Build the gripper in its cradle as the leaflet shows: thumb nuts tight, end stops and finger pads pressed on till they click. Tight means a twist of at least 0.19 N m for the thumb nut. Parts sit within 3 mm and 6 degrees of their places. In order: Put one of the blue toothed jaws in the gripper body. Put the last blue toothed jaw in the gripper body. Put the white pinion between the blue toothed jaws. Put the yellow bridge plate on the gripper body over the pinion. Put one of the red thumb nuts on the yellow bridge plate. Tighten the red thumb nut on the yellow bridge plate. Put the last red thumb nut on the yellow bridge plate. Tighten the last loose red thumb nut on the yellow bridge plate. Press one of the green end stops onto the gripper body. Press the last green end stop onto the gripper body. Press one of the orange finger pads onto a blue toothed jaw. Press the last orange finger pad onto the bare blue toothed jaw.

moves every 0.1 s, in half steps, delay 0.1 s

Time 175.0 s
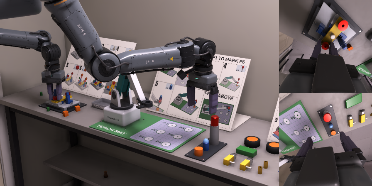C519 R551643615500600500563500422094e468589579 L399669726500600500597500476030e331585698

hold
hold
hold
hold
hold
L500500500500508500500
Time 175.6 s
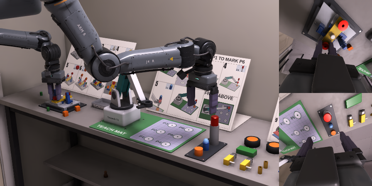C519 R551643615500600500563500422094e468589579 L399669726500600500597500476024e331585698

L500500500500548500500
L500500500500588500500
L500500500500606500500
L500500500502610501500
L500500500502612501500
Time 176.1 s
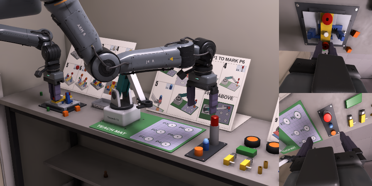C519 R551643615500600500563500422094e468589579 L399669726501600500561500421024e330580705

L500500500500610500500
L499500502500610500500
L499500502502612501500
L499500502502610501500
L499500502502610501500
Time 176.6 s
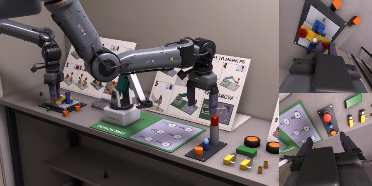C519 R551643615500600500563500422094e468589579 L399669726500600500461500408024e330573714

L499500502500610500500
L499500502500610500500
L499500502502612501500
L499500502502612501500
L499500502500610500500
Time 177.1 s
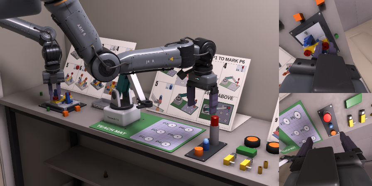C519 R551643615500600500563500422094e468589579 L399669726500600500401500489024e332567721

L498500504500610500500
L499500502502610501500
L501500503502610501500
L501500503500612500500
L501500503500612500500
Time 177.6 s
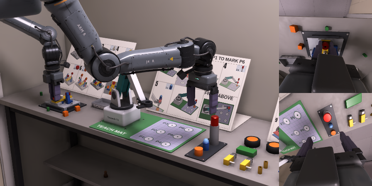C519 R551643615500600500563500422094e468589579 L399669726500600500441500581024e335562726

L501500503500610500500
L501500503500610500500
L501500503500610500500
L501500503500612500500
L501500503500612500500
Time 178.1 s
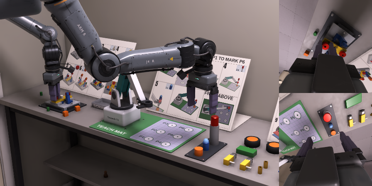C519 R551643614500600500563500422094e468589579 L399669726500600500531500595024e337557730

L501500503500602500500
L501500503502564501500
hold
hold
L501500503500500500500
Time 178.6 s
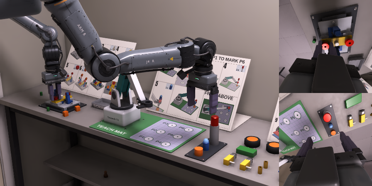C519 R551643614500600500563500422094e468589579 L399669726500600500586500551024e340555732

hold
hold
L501500503500500500514
L501500503500500500506
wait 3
L501500498
L502500496500492500500
